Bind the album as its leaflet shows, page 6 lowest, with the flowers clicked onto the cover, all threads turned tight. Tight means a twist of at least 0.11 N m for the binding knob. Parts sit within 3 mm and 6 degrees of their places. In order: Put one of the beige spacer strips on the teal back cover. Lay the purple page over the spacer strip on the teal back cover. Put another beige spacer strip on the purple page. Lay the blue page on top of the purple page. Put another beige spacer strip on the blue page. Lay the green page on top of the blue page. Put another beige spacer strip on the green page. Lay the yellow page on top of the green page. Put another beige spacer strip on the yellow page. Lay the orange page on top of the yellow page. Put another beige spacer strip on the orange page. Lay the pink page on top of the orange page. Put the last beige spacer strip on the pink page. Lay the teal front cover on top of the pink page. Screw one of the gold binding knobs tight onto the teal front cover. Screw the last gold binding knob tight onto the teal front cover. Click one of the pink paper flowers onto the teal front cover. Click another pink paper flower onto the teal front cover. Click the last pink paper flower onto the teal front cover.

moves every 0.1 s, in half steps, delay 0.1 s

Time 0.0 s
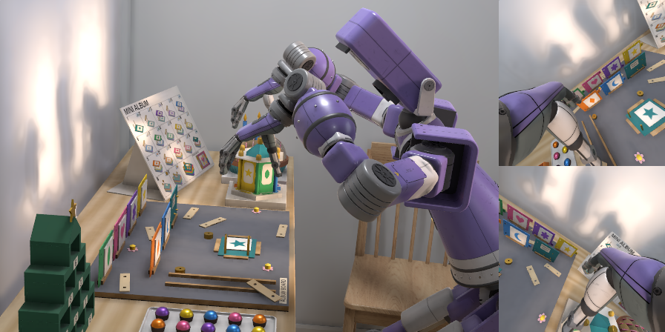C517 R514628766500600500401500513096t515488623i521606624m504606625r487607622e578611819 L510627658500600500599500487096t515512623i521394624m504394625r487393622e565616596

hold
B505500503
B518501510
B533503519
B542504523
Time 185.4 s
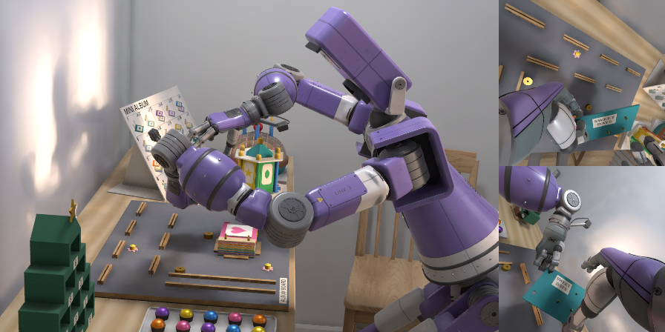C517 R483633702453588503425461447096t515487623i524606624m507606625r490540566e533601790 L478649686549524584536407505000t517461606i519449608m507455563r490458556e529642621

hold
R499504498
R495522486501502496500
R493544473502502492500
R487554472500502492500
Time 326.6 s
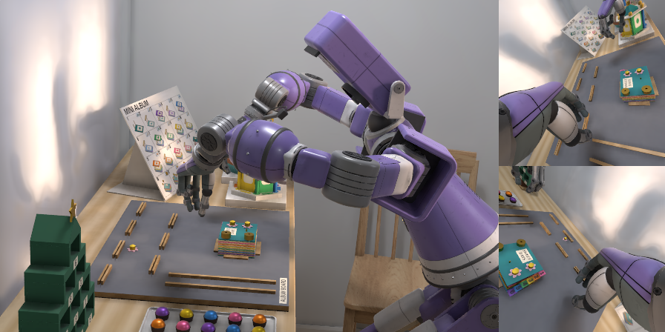C517 R500651739500600500407500463022t515528624i523565626m506565625r490540566e554611817 L481649651500600500552500415022t515472624i524434626m506435625r490460566e555610593

R500502500e498510499 L500502500
hold
hold
hold
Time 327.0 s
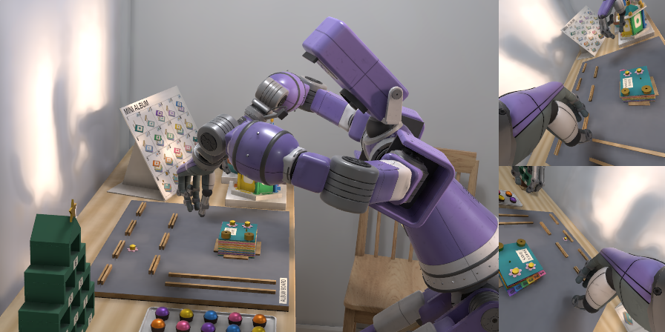C517 R500651739500600500407500463022t515528624i523565626m506565625r490540566e553614817 L481649651500600500552500415022t515472624i524434626m506435625r490460566e555612593

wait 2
L497502503
L481512516500502500500
L463524529500504500500
L446538545500508500500
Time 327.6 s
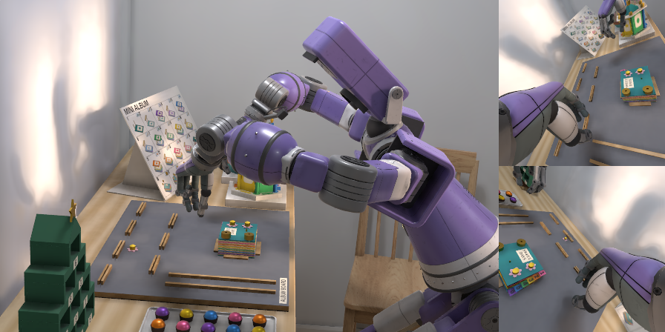C517 R500651739500600500407500463022t515528624i523565626m506565625r490540566e553614817 L480650652500600500552500415022t515472624i524434626m506435625r490460566e553612594

L435546557500510500500
L424552564499510502500
L422552566499510502500e426516575
L422552566499510502500e423518587
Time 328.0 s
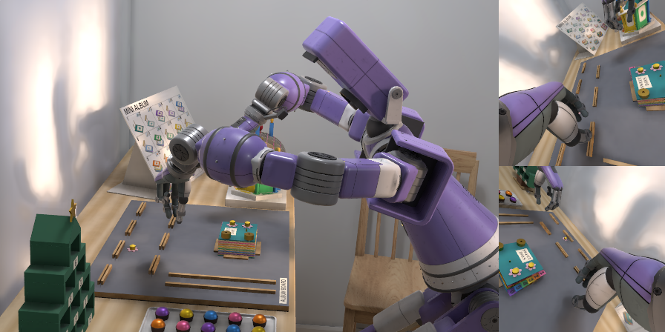C517 R500651739500600500407500463022t515528624i523565626m506565625r490540566e553614817 L466659663501600500546500411022t515472624i524434626m506435625r490460566e539614605

L425550562499510502500e434528590
L428548559499510502500e438530599
L436544553499508502500e448534598
L449538544499506502500e461532591
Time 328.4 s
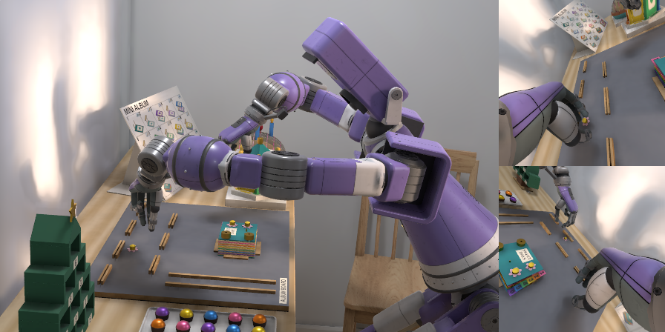C517 R500651739500600500407500463022t515528624i523565626m506565625r490540566e553614817 L450670677501600500539500408022t515472624i524434626m506435625r490460566e524619625

R500500500 L460538533499504502500
L474534518499502502500
L490536508
L498522501
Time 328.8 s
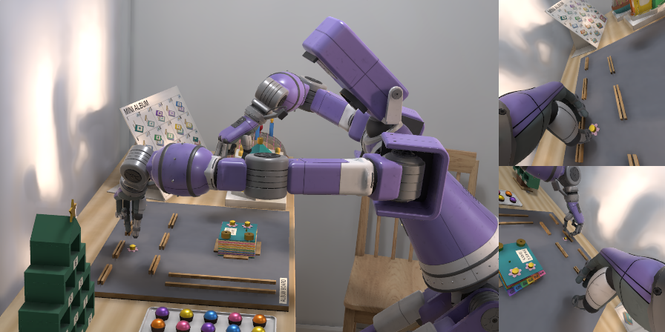C517 R500651739500600500407500463022t515528624i523565626m506565625r490540566e553614817 L441678684500600500536500407022t515472624i524434626m506435625r490460566e517626642

L500508500
hold
hold
L500510500500502500500
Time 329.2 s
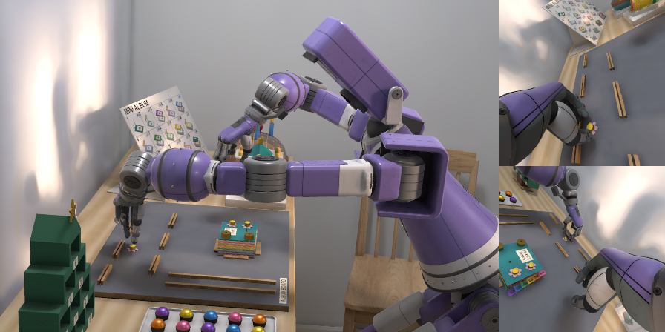C517 R500651739500600500407500463022t515528624i523565626m506565625r490540566e553614817 L441681685500600499536500407022t515472624i524434626m506435625r490460566e517628643

L500520500
L502524501
L500520500
L500518500
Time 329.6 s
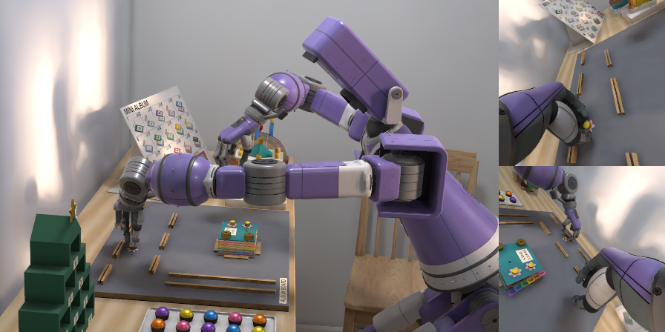C517 R500651739500600500407500463022t515528624i523565626m506565625r490540566e553614817 L441685685500600499535499406022t515472624i524434626m506435625r490460566e517629643

L500514500502500501500
hold
L500502500
hold
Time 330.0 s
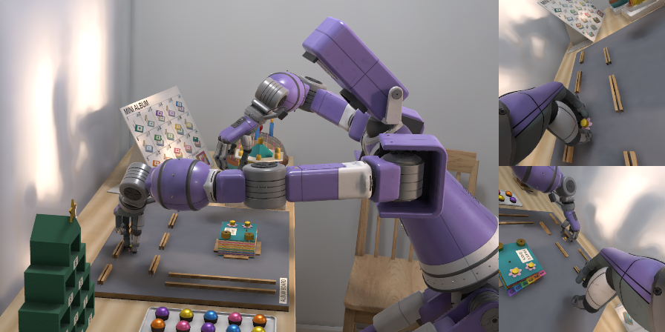C517 R500651739500600500407500463022t515528624i523565626m506565625r490540566e553614817 L441687685500600500535500406022t515472624i524434626m506435625r490460566e517631643

hold
Lt500495500i500506500m500504501
hold
Lt500495500i500507500m500505500
Lt500496500i500507500m500506500
Lt500496500i500507500m500506500
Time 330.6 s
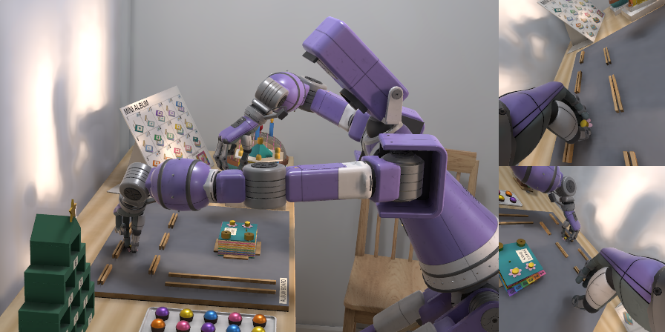C517 R500651739500600500407500463022t515528624i523565626m506565625r490540566e553614817 L441687685500600500535500406012t515467624i524441626m506440626r490460566e517631643

Lt500501500i499507500m500501500
Lt500496499i499503499m500502499
Lt500491497i499503497m500504497r500500498
Lt501490497i499502498r500500497
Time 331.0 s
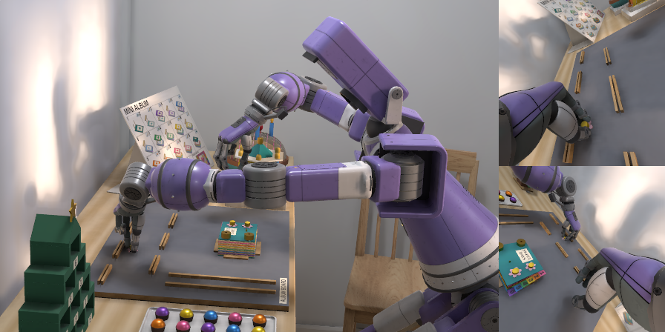C517 R500651739500600500407500463022t515528624i523565626m506565625r490540566e553614817 L441687685500600500535500406009t515468625i524446627m506442626r490460566e517631643

hold
L500490500t502492498r500500497
L504472501500498500500t501493498r500500497
L514464502500492500500
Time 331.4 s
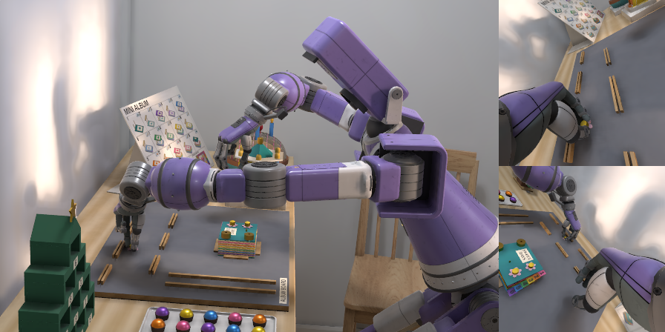C517 R500651739500600500407500463022t515528624i523565626m506565625r490540566e553614817 L441686685500600500535500406008t515466624i524445626m507441626r490460562e517631643

L534470505498482499500r500500497e519458431
L547476509500476500500
L559482510500474500500t502492497i499504498m499507497r500499498
L575482514500466500500t502490497i499505498r500499498
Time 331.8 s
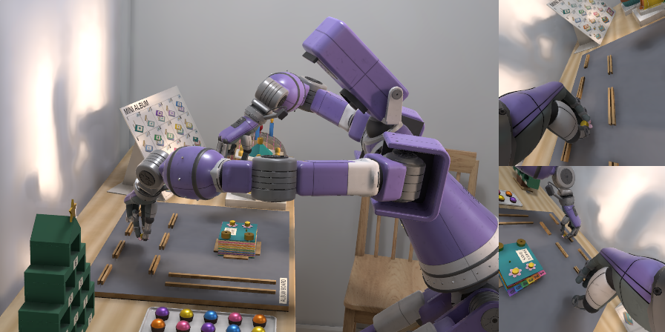C517 R500651739500600500407500463022t515528624i523565626m506565625r490540566e553614817 L449679686500600499548500412008t515466624i524445626m507441626r490460559e521623630

L590480518500458500500e544414446
L598482520502456499500t501491498r500499499e541402470
L601484519503456497500r500499499e538428475
L597486518501456496500e528472474
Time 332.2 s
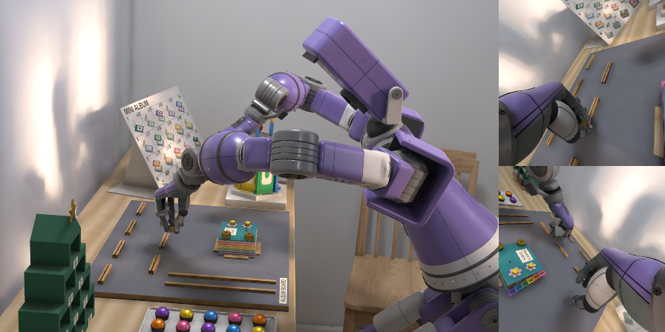C517 R500651739500600500407500463022t515528624i523565626m506565625r490540566e553614817 L468675689499600499572500431007t515465624i524445626m506441626r490458557e530606619

L601484519501452498500e518506474
L612478522501444498500e509508482
L615476521500442500500e498490508
L606478521500448500500e488478530
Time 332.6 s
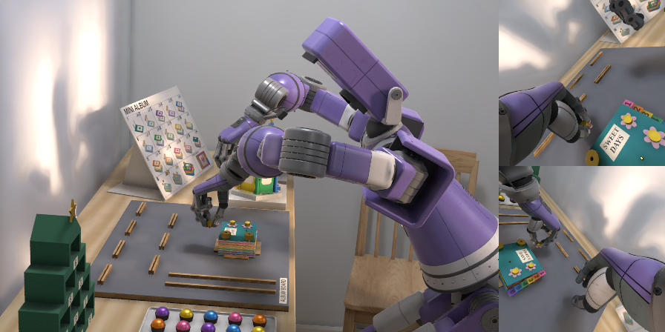C517 R500651739500600500407500463022t515528624i523565626m506565625r490540566e553614817 L491671693500600500593500462007t515465624i524445626m506441626r490458556e535604613

L590486518500456500500e477490537
L575492514499462498500
L551510510499474498500
L528530505499488498500
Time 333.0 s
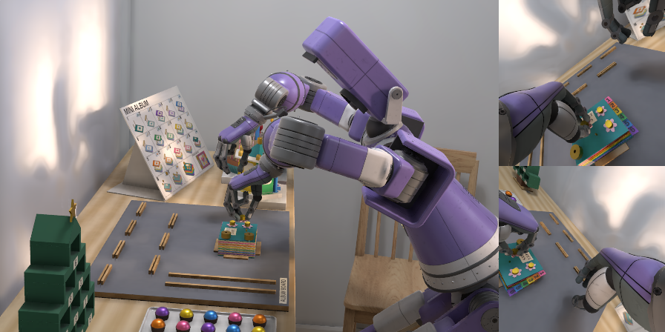C517 R500651739500600500407500463022t515528624i523565626m506565625r490540566e553614817 L509668697499600500600501492007t515465624i524445626m506441626r490458556e531601620

L510528501t500493498i499504499r499499499
Lt500494499i499503499m500506498r500499500
L500502500
Lt500494498r500500501
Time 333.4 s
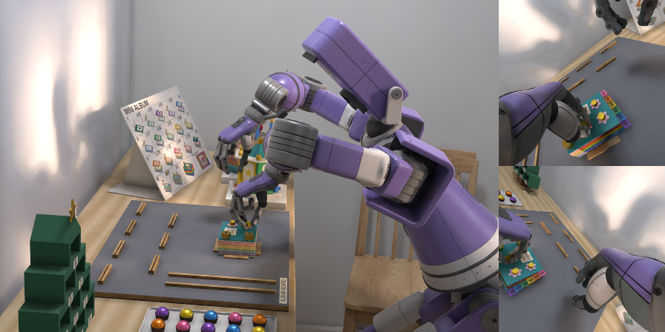C517 R500651739500600500407500463022t515528624i523565626m506565625r490540566e553614817 L511672697500600500600500495008t515466624i524445626m506441626r490457556e528602623

Lm500505497
L498502501495496505500
L496502505489492511500
L496504505491494510500
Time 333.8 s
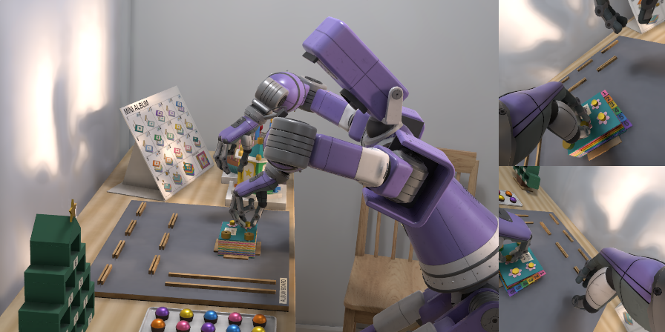C517 R500651739500600500407500463022t515528624i523565626m506565625r490540566e553614817 L511673697497600497600503497008t515466624i524445626m506441626r490457557e528602625

L499506504
L500508500
L501508498
L500508500
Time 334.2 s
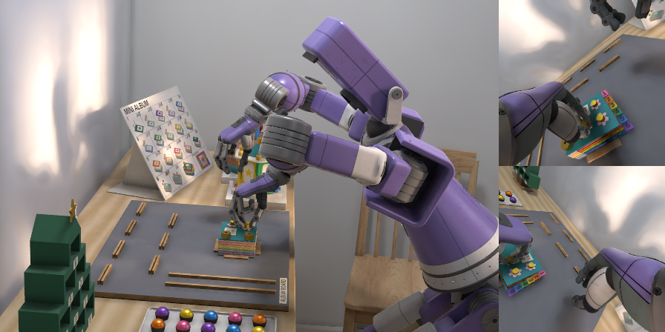C517 R500651739500600500407500463022t515528624i523565626m506565625r490540566e553614817 L510674698494600494600506498008t515466624i524445626m506441626r490457557e526602630

L500508500
hold
L500502500
hold
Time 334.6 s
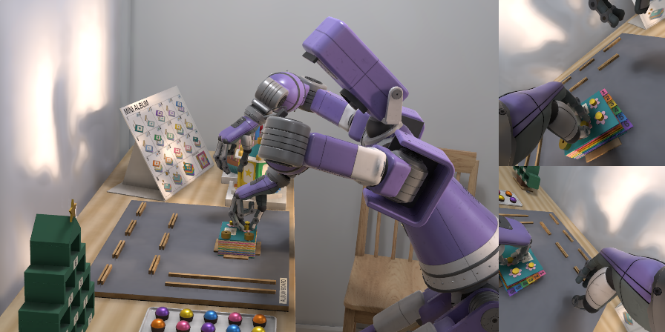C517 R500651739500600500407500463022t515528624i523565626m506565625r490540566e553614817 L510675698494600494600506498008t515466624i524445626m506441626r490457557e525603630

hold
L500506500501498502500
L502512501501496502500
L502512499
L501516498t502493498m500507497
